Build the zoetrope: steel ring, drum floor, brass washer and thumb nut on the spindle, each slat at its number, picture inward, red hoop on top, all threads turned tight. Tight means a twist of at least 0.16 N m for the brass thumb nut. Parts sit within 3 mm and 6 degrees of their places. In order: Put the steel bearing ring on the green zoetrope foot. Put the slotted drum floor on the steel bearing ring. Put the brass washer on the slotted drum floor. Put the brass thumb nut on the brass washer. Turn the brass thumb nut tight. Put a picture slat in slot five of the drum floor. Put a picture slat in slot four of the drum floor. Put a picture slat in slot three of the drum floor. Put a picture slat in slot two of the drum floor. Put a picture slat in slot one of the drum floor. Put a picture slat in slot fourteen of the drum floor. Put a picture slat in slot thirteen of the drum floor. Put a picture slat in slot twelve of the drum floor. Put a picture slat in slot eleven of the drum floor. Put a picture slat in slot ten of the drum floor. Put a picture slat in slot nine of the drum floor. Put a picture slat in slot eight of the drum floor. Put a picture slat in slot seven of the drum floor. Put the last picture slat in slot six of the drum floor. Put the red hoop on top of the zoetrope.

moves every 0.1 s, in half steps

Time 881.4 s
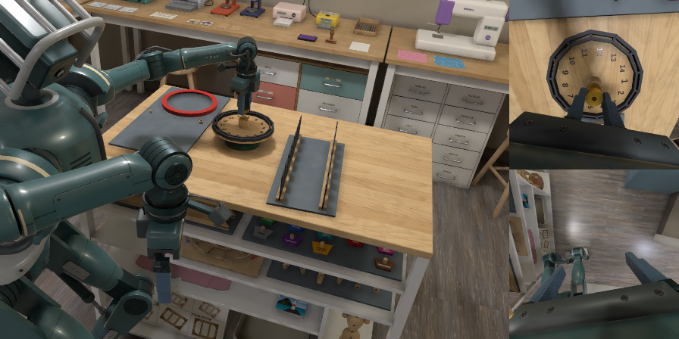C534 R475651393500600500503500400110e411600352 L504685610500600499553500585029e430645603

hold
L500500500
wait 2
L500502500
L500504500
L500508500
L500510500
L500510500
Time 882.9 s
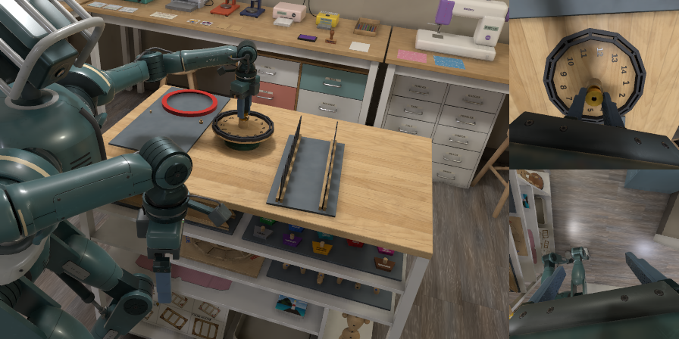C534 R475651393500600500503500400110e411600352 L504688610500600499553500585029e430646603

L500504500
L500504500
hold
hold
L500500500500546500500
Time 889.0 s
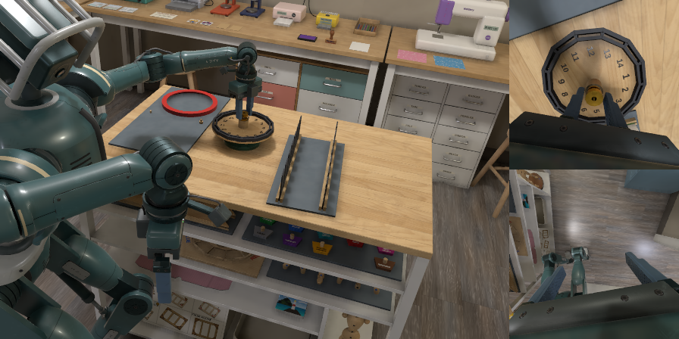C534 R475651393500600500503500400110e411601352 L504689610500600500563500578036e430646603

L500500500500456500500
L500500500500488500464
hold
hold
hold
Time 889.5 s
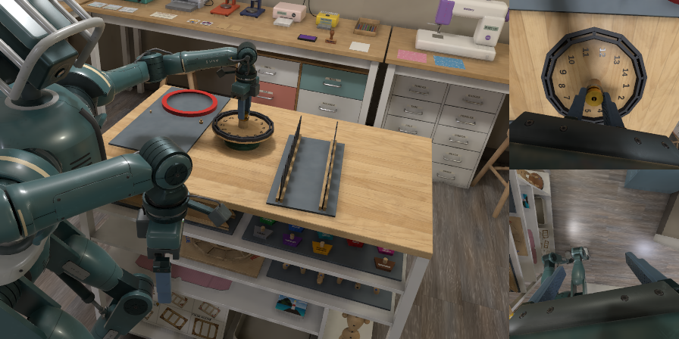C534 R475651393500600500503500400110e411601352 L504689610500600500546500589028e430646603

hold
hold
L500500500500528500500
L500500500500574500500
L500500500500604500500e498494500
L500500500502614500500
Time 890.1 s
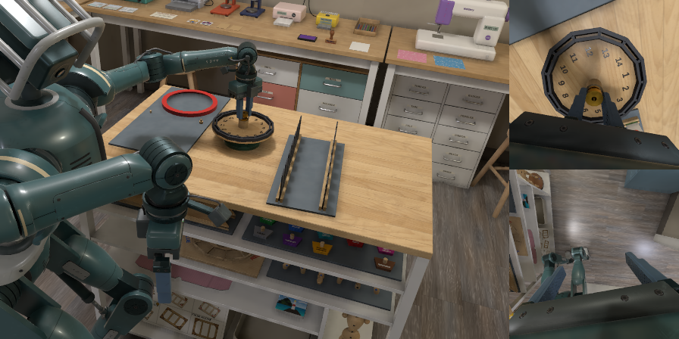C534 R475651393500600500503500400110e411600352 L504689610500600499581500558028e430646603

L500500500502616500500
L500500500502616498500
L500500500502618498500
L500500500502618498500
L500500500502618498500
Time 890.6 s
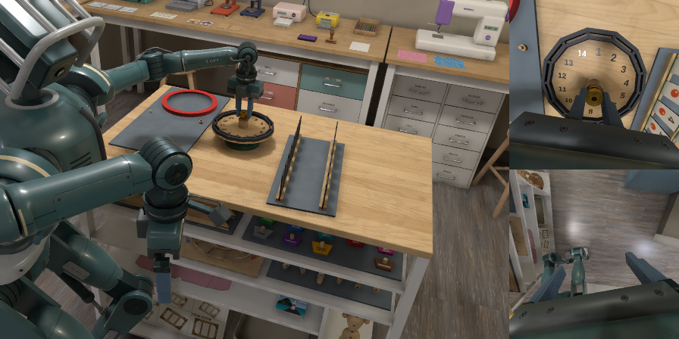C534 R475651393500600500503500400110e411600352 L504689610500600499594500465027e430645603

L500500500502614498500
L500500500502616498500
L500500500502618498500
L500500500502616498500
L502500500502616498500
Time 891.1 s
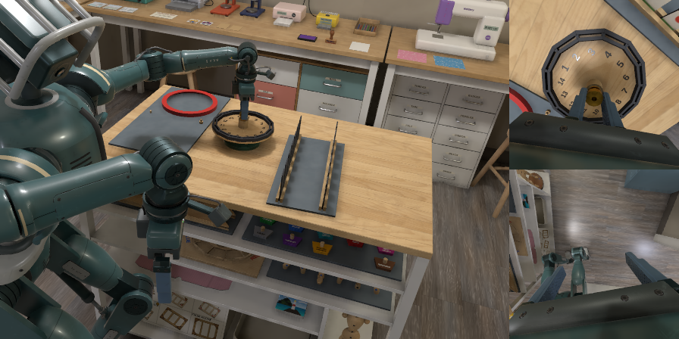C534 R475651393500600500503500400110e411600352 L504689610500600500513500401027e430645603

L502500500502618498500e496490503
L502500500502616498500
L502500500502616498500
L502500500502616498500
L502500500502618498500
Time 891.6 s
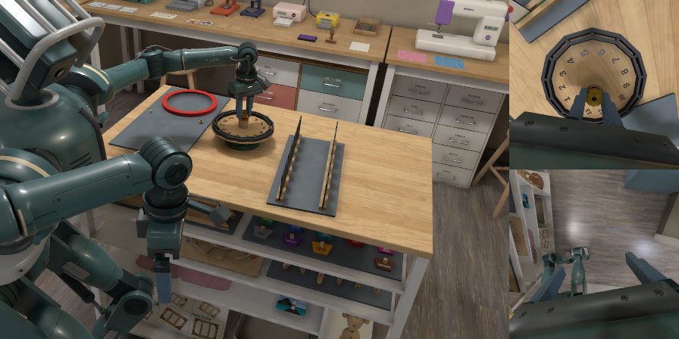C534 R475651393500600500503500400110e411601352 L504689610499600499412499452027e430644603

L502500500502618498500
L500500500501618496500
L500500500501616496500
L500500500502616498500
L500500500502616498500
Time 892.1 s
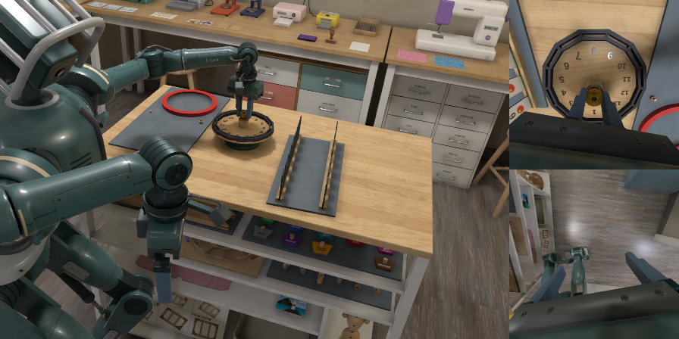C534 R475651393500600500503500400110e411600352 L504689610499600500417500556027e430644603

L500500498500592498500
L500500500500544498500
hold
hold
L500500500500500498510
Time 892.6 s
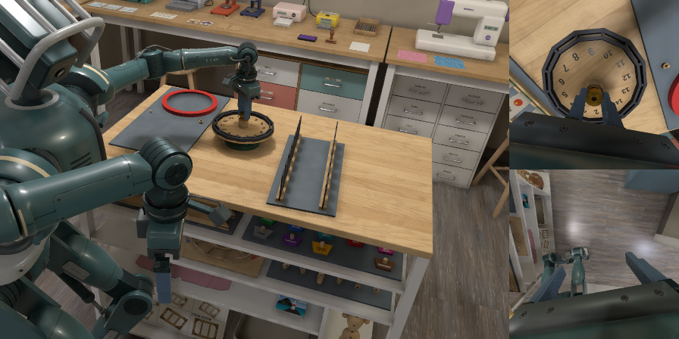C534 R475651393500600500503500400110e411600352 L504689610500600500447500585027e430644603

L500500500500500498509
hold
hold
L500500500500492500500
L500500500500452500500
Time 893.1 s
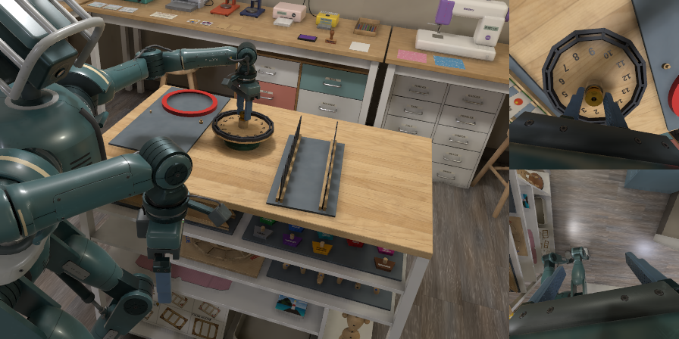C534 R475651393500600500503500400110e411601352 L504689610500600500445500583036e429644603

L502500500498408500500
L502500500498386500500
L500500500498384500500
L498500500498384500500
L498500500498382502500
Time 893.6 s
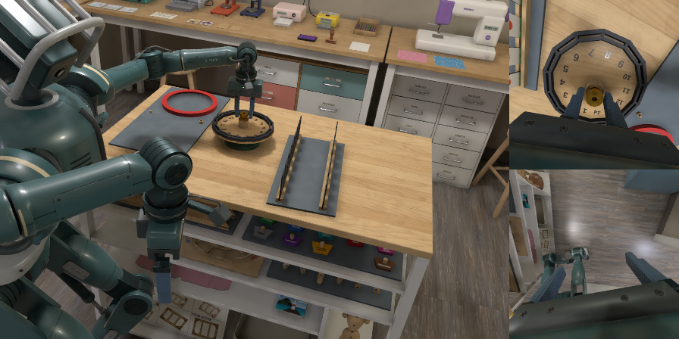C534 R475651393500600500503500400110e411601352 L504689610501600500401501512036e429644603

L500500500498382502500e502494500
L502500500498384500500
L500500502500382500500
L500500500500384500500
L500500500498384500500
